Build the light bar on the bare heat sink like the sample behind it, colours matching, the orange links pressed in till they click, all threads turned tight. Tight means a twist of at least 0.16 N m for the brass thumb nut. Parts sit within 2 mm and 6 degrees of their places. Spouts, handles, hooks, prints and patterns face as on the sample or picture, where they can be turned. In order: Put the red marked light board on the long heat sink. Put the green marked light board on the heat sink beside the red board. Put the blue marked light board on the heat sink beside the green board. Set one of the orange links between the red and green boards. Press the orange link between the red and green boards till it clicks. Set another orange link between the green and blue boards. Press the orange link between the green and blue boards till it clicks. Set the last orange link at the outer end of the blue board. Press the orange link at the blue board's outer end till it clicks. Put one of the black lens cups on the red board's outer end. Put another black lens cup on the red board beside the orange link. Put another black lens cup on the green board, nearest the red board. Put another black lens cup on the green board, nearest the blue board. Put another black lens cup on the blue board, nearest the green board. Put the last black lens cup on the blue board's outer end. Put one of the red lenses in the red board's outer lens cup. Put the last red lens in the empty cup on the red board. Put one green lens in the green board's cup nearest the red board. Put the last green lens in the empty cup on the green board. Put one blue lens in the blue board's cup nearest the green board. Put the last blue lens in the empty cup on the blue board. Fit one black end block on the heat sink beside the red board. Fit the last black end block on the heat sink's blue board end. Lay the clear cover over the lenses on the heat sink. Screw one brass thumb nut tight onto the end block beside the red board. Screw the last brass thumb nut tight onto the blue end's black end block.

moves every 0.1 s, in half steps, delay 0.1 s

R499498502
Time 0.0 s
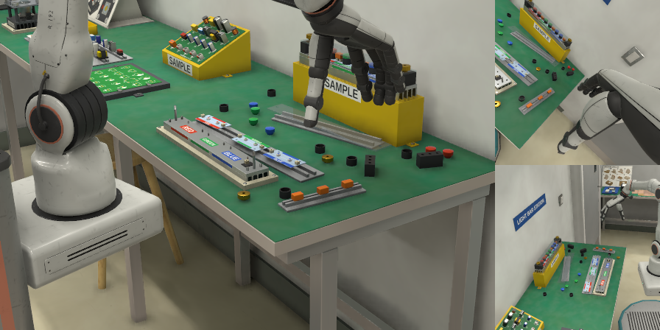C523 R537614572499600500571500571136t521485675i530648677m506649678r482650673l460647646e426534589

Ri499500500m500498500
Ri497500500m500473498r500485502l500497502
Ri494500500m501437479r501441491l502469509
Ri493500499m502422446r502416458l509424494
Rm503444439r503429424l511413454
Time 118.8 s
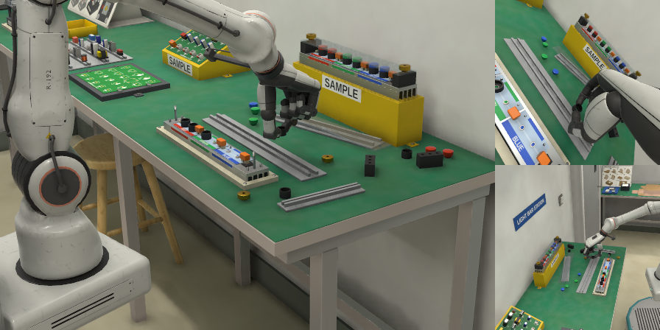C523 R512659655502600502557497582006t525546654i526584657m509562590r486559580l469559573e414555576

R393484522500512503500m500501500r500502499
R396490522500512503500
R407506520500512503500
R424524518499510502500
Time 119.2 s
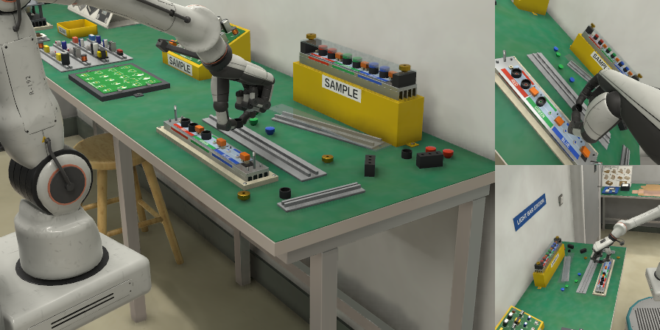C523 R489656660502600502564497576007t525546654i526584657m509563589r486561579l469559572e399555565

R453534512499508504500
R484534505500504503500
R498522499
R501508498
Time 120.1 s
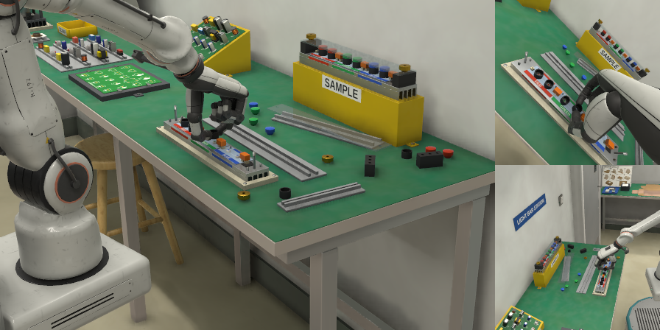C523 R478663662502600501569498572007t525546654i526584657m509564589r486561579l469559572e399556561

R500510497503500500500
R500512497
R501512498
R500508500
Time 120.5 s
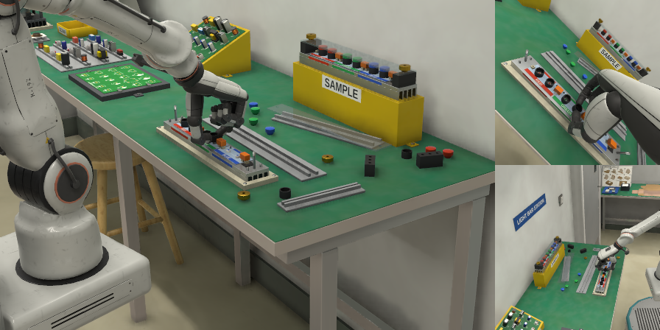C523 R478665662502600503569497572007t525546654i526584657m509564589r486561579l469559572e399556562

hold
hold
hold
hold
R501500498
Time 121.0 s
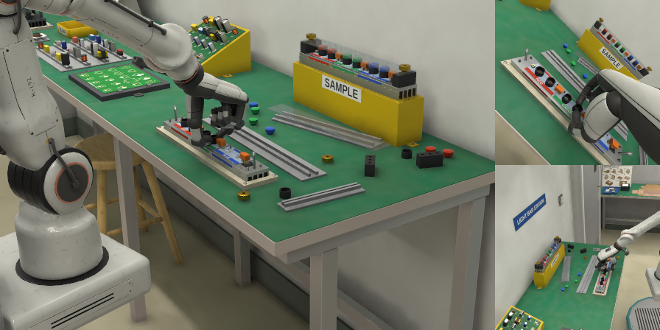C523 R478666662502600503569497572007t525546654i526584657m509564589r486561579l469559572e399556562

hold
R501500498
R501500498
hold
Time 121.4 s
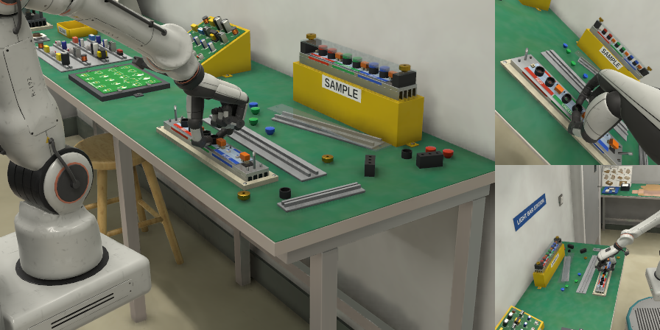C523 R478666662502600503569497572007t525546654i526584657m509564589r486561579l469559572e399556562

hold
R501500498t501503499i501497498
Rt500501500i500499500
Rt500499500i500501500
R500500500t500498500i500501500
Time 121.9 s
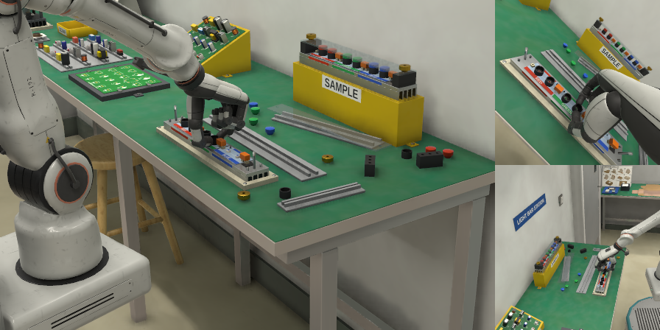C523 R478667662502600503569497572007t525546655i526585657m509564589r486561579l469559572e399556562

Rt500498500i500502500
Rt500497500i500503500
Rt500497500i499504500
Rt500498500
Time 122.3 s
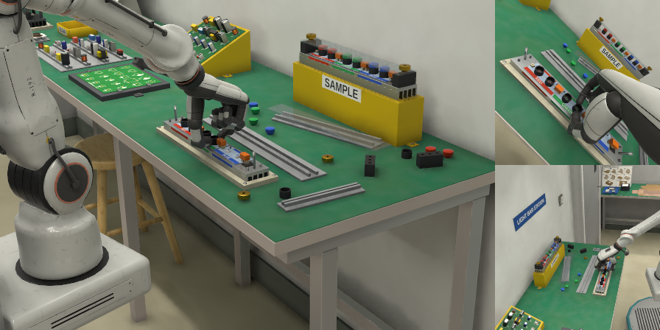C523 R478667662502600503569497572011t525543655i526587657m509564589r486561579l469559572e399556562

R501498498t500501500i500501500
R501486498t500501500
R504472498t500499500i500503500m500499502r500499502l500499502
R524460498t500497500i499504500m500499508l499499502
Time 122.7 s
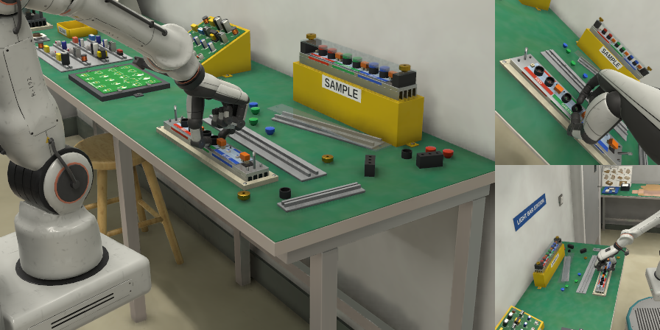C523 R478666662502600503569497572013t525542655i525590657m509564589r486561579l469559572e399556562

R551456496m500499508r501497508l500499506
R578464493i499501499m500500509r500498505l501496506
R594474491m500500508r500496506l502498508
R602484491m500499507r499499507
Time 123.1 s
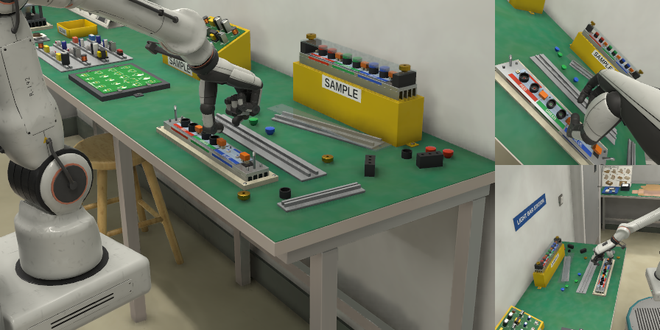C523 R488657661502600503569497573017t525539655i524593657m509562598r486558586l469557577e400555565

R604486491498502499500l501500505
R604488491r500501505
R602490491
R603490490
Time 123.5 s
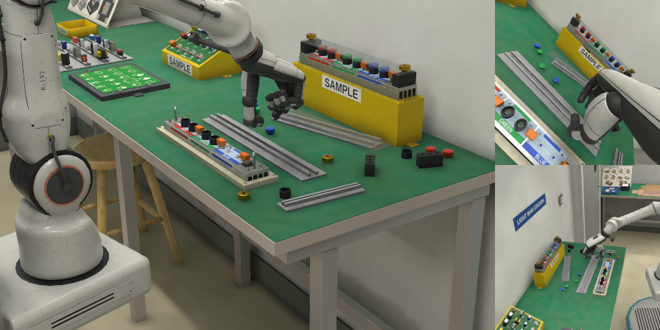C523 R510654660500600502569498572017t525539655i524593656m509561605r486557593l470556584e411554576

R601488489
R602488491
R600488493
R602488491
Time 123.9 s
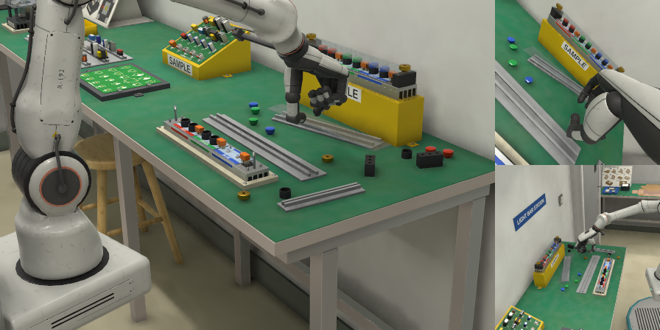C523 R533652658500600502569498572017t525539655i524593656m509561605r486557594l470555584e427557583

R600488490
R600488490
R602488491
R600494493
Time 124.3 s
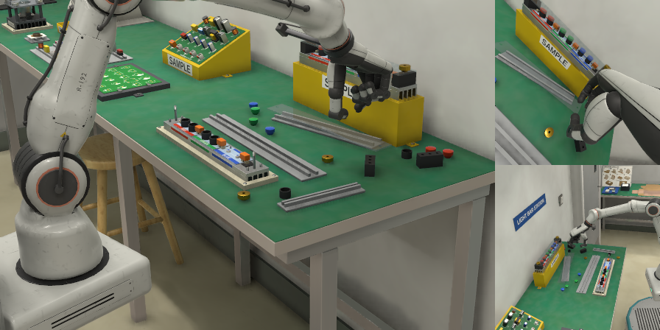C523 R555650656500600502569499572017t525539655i524593656m509561605r486557594l470555584e443562588

R599502492
R590524493500502497500
R575546494
R546566495
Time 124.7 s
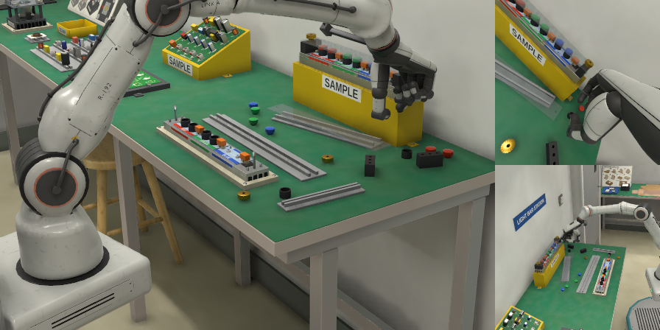C523 R577651654500600501569499572017t525539655i524593656m509561605r486557594l470555584e461573592

R520572497
R502558501
R497540500
R496518499
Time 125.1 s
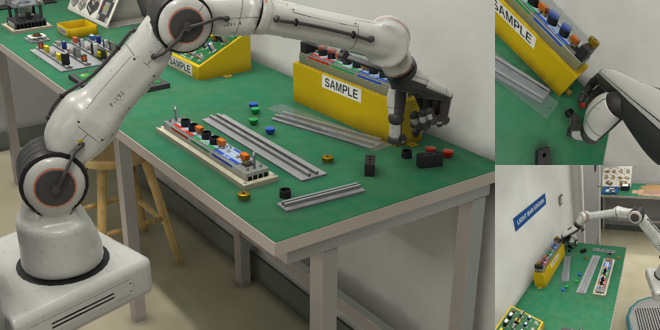C523 R584666654500600502570499572017t525539655i524593656m509561605r486557594l470555584e468580593

hold
hold
hold
hold
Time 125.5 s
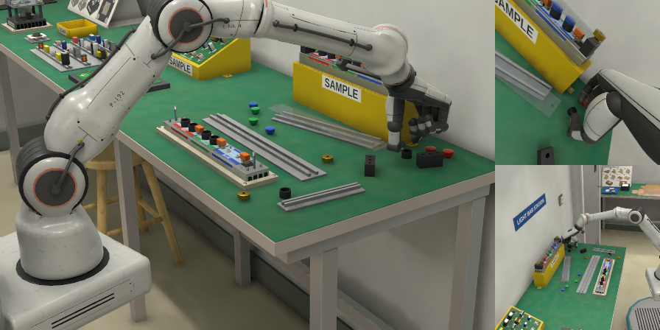C523 R584668654501600502570498572017t525539655i524593656m509561605r486557594l470555584e468580593

R497496500
R496496502
hold
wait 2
R500504497500498500500
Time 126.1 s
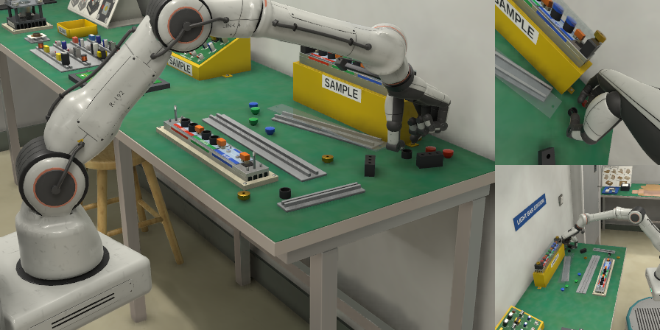C523 R583668654501600502570498572017t525539655i524593656m509561605r486557594l470555584e468580593

R500512497
R498520499
R498522499
R498518499
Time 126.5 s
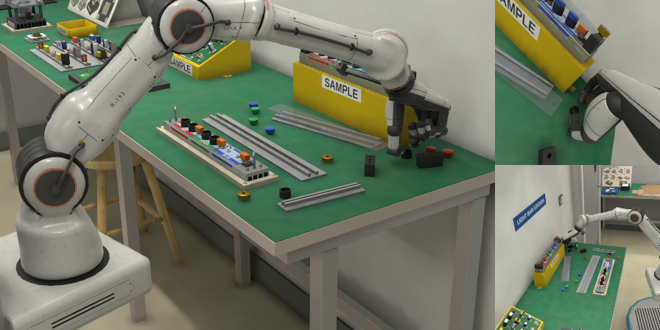C523 R583671654501600502569498572017t525539655i524593656m509561605r486557594l470555584e469580594

R498512499t499503500i500498500
R498506499t500505500i501495500
hold
R497500500t500503500i500495500
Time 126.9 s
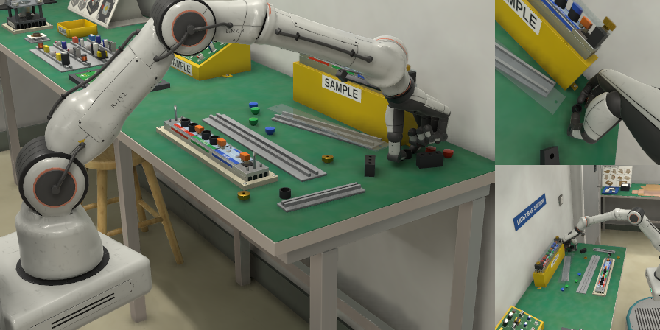C523 R584674654501600502569498572012t524543655i525590656m509561605r486557594l470555584e469581594

Rt500502500i500495500
hold
R498498499t500503500i501495500
Rt500500499i500499499
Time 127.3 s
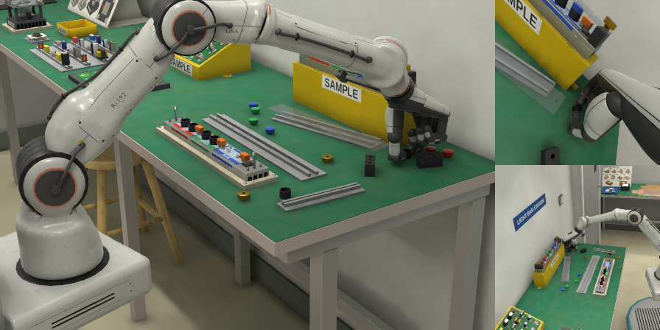C523 R583674654501600502569498572008t525545655i525586657m509561605r486557594l470555584e469581594

Rt500502498i500497498m500501498r500500497l500500498
R498496499t501504497i501496497m500500495r500500496l501500496
R498482499r500500496l501501496
R496464499t501505499i501494499m500500495r500500496l501501496
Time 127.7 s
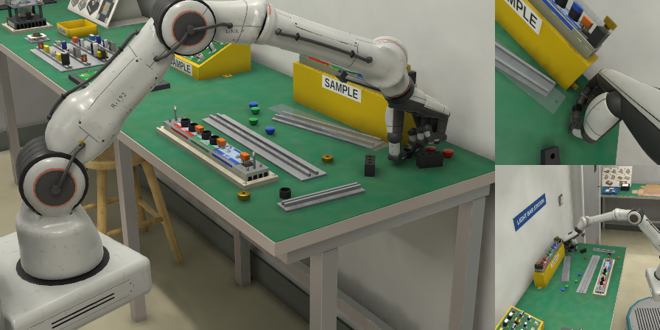C523 R583674654501600502569498572006t525545653i525585656m509562601r486557591l470556582e469581594

R485442496t500505499m500500496r500500496l501501496
R469430492m500500496r500500496
R438436483t500506498i501494497m500500496r500501496l500501497
R410458477m500500496r499501496l500501497
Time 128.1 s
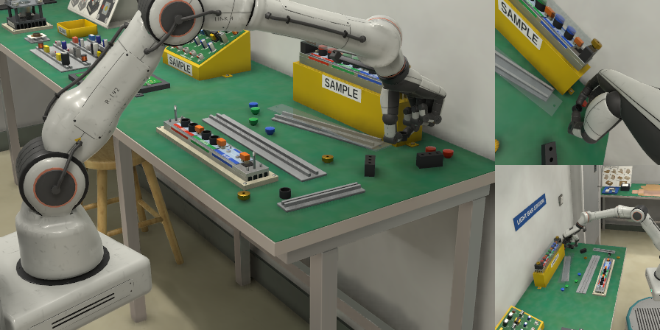C523 R579662652502600502569497572006t524546654i525584657m509562596r486557586l470557577e465576592

R398478473m500500496r499501496l500501497
R393490472m500501496r499501497l500501497
R389498474
R387500477m500502498r500502498l500501498
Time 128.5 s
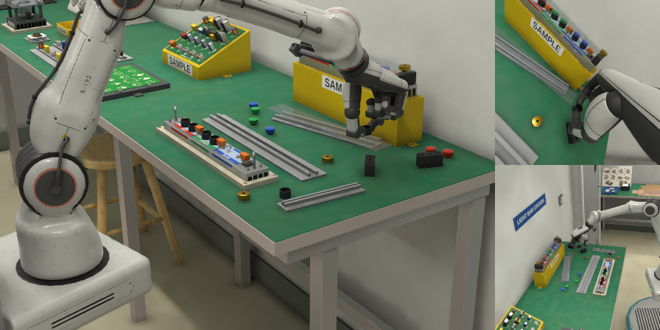C523 R557658647503600502569497572006t524546654i526584656m509562591r486558581l469558574e446563586

R391498485
R389498491
R388498496m500500499r499502499
R389500501
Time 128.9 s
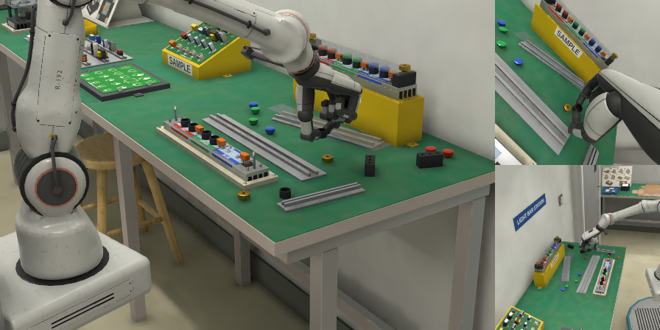C523 R533657644503600502569496572007t524546654i526584656m509564590r486560580l469559572e425556580

R390500510
R388500516
R390500517
R392504516
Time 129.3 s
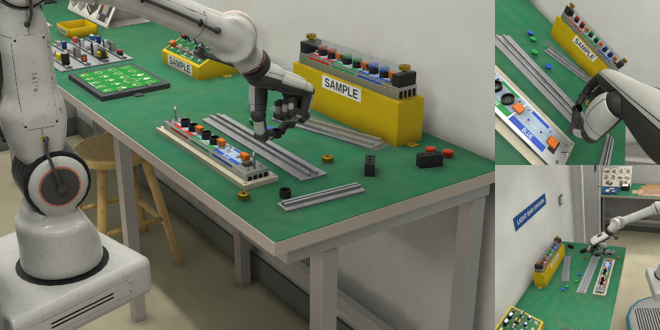C523 R509657646503600502569497572007t524546654i526584656m509564589r485561579l469559572e407554573

R399512514
R412520511
R438524506499498504500
R464524501
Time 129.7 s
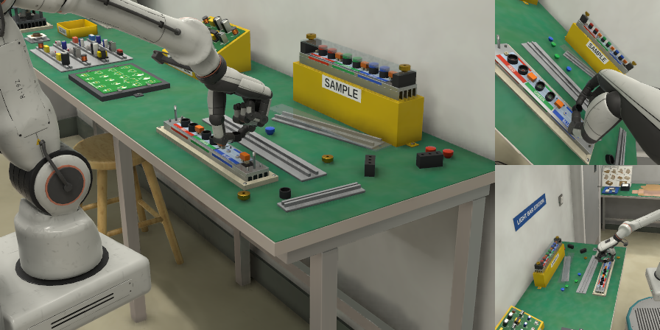C523 R489660649503600501569497572007t524546654i526584656m509564589r485561579l469559572e394556562

R487516500
R496506502
hold
hold
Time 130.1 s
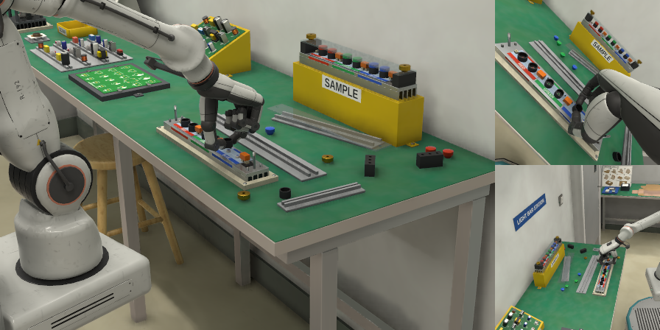C523 R486663649501600501569498573007t524546654i526584656m509564589r485561579l469559572e393557561

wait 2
R501500498
hold
R501502498t502506499
hold
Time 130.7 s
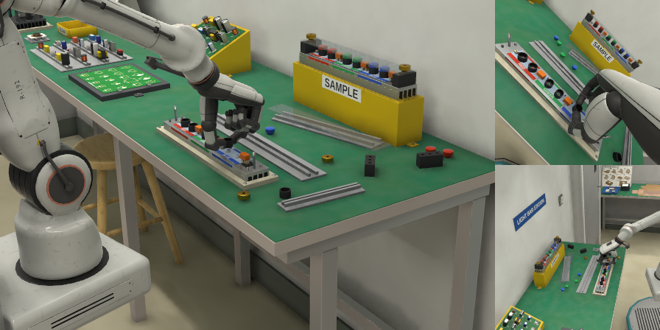C523 R486663649501600501569498573007t524546654i526584656m509564589r485561579l469559572e393557561

R501500498
hold
R500502500
R502508501
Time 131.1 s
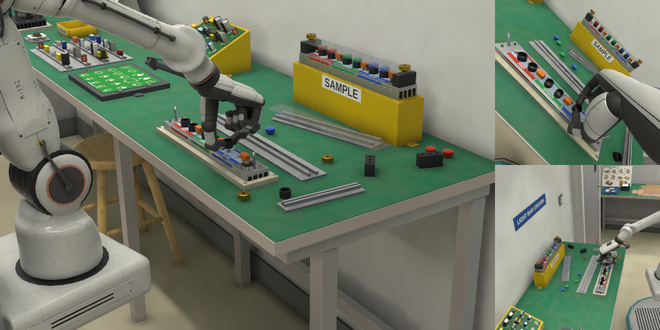C523 R486664649501600501569499573007t525545655i526584656m509564589r485561579l469559572e394557561

R503514500501500498500
R503514500
R500510500
hold
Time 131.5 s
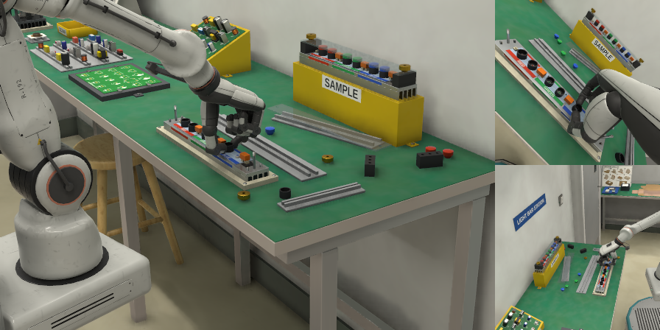C523 R487666649502600502569498573007t525545655i526584656m509564589r485561579l469559572e395556562

hold
hold
R501500498t500505498i500496498
R501502498t500502499i500499499
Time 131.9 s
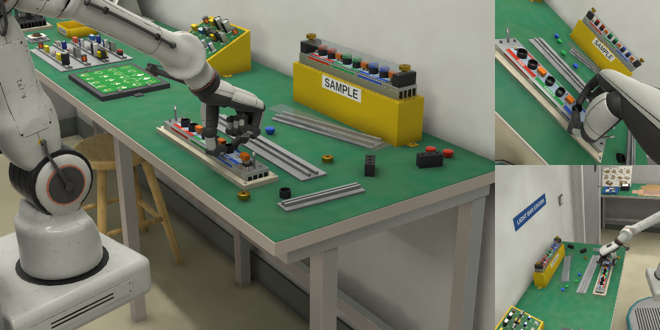C523 R486667649502600502569498573007t525545655i526584656m509564589r485561579l469559572e395556562

Rt500499500i500501500
Rt500498500i500501500
Rt500498500i500502500
Rt500497500i500502500
Rt500496500i500503500
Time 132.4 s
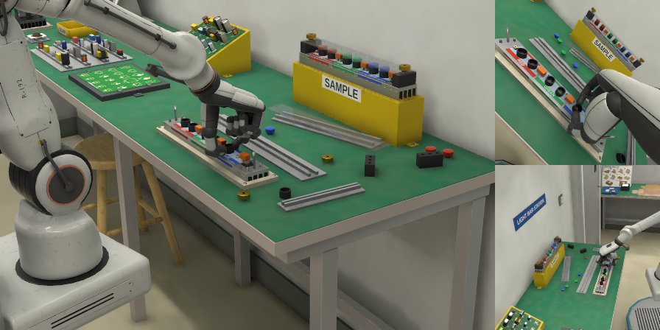C523 R487667649502600502569498573010t525544654i525586656m509564589r485561579l469559572e395556563

Ri499503500
Rt500497500i499503500
Rt500498501r501500500l499500500
hold
hold
